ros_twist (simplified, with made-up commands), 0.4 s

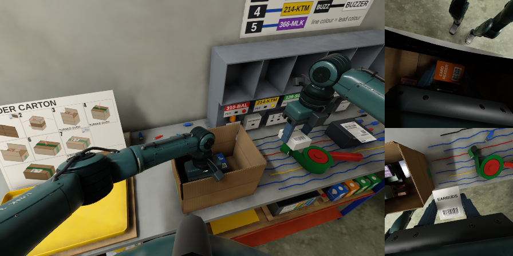R 497 -302 251, 0 -1 -100, 29 -96 1, 54. L 431 -41 52, -25 -7 -97, -27 96 0, 60. Base. Head 0 44. Camera 110 0 657, 72 0 -69, 0 -100 0

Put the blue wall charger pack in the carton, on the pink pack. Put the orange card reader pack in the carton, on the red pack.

right_twist: {linear: {x: 0.000, y: 0.000, z: 0.000}, angular: {x: 0.00, y: 0.00, z: 0.00}}
right_gripper: {position: 0.044}
left_twist: {linear: {x: 0.000, y: 0.000, z: 0.000}, angular: {x: 0.00, y: 0.00, z: 0.00}}
left_gripper: {position: 0.050}
cmd_vel: {linear: {x: 0.000, y: 0.000}, angular: {z: 0.000}}
head: {pan: 0.00, tilt: 0.00}
